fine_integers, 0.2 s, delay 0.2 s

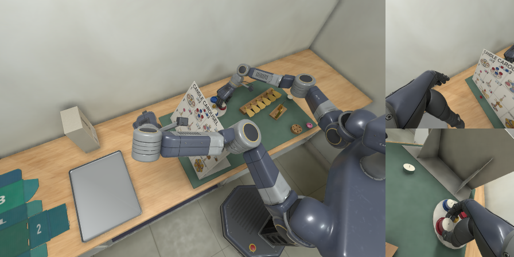R 625 -222 48, 0 0 -100, 24 97 0, 29, tips 14 25 124, 23 70 125, 6 69 125, -10 43 56, -22 41 51. L 601 290 388, 2 -23 -97, -93 35 -10, 96, tips 15 12 123, 21 -106 124, 4 -106 125, -13 -107 122, -28 -104 102. Base. Camera 297 474 981, 32 -40 -86, -74 -67 4
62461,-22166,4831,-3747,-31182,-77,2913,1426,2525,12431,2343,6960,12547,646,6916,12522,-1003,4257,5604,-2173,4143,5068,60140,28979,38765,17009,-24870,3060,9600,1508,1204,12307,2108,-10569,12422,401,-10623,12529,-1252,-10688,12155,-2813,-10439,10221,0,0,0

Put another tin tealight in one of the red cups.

62398,-22165,4218,-3745,-31182,-69,1436,1495,3543,12225,2255,6322,12420,643,6480,12403,-1052,4208,5663,-2134,4144,5064,60115,29005,38769,17008,-24865,3054,9600,1508,1204,12307,2108,-10569,12422,401,-10622,12529,-1252,-10688,12155,-2813,-10439,10221,0,4,-1
